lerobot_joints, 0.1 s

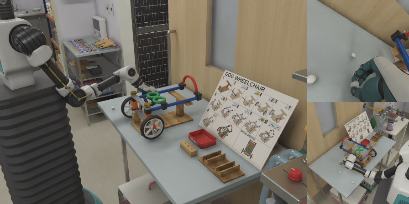R joints 21 -1 80 -22 -70 35, 553 -277 36, 0 0 -100, 84 -55 0, 8, tips 16 35 124, 24 59 125, 6 58 126, -10 43 56, -22 42 51. Torso joints 436. Base. Camera -383 -1444 734, 58 70 -42, 76 -65 -5
{"j1.pos": 21.2, "j2.pos": -1.3, "j3.pos": 80.3, "j4.pos": -22.0, "j5.pos": -70.4, "j6.pos": 35.1, "grip.pos": 9, "thumb_x.pos": 15.6, "thumb_y.pos": 35.3, "thumb_z.pos": 124.5, "index_x.pos": 23.9, "index_y.pos": 59.1, "index_z.pos": 125.5, "middle_x.pos": 6.0, "middle_y.pos": 58.2, "middle_z.pos": 125.8, "ring_x.pos": -9.9, "ring_y.pos": 43.1, "ring_z.pos": 55.7, "little_x.pos": -22.0, "little_y.pos": 41.9, "little_z.pos": 50.6, "t1.pos": 435.8, "forward.pos": 0.0, "left.pos": 0.0, "turn_left.pos": 0.0}

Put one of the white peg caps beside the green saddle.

{"j1.pos": 22.2, "j2.pos": -1.2, "j3.pos": 84.1, "j4.pos": -21.4, "j5.pos": -74.9, "j6.pos": 33.3, "grip.pos": 0, "thumb_x.pos": 16.1, "thumb_y.pos": 46.2, "thumb_z.pos": 121.4, "index_x.pos": 22.8, "index_y.pos": 53.3, "index_z.pos": 123.5, "middle_x.pos": 6.3, "middle_y.pos": 52.0, "middle_z.pos": 122.7, "ring_x.pos": -10.0, "ring_y.pos": 43.4, "ring_z.pos": 55.6, "little_x.pos": -21.2, "little_y.pos": 41.1, "little_z.pos": 51.3, "t1.pos": 435.8, "forward.pos": 0.0, "left.pos": -0.1, "turn_left.pos": 0.0}
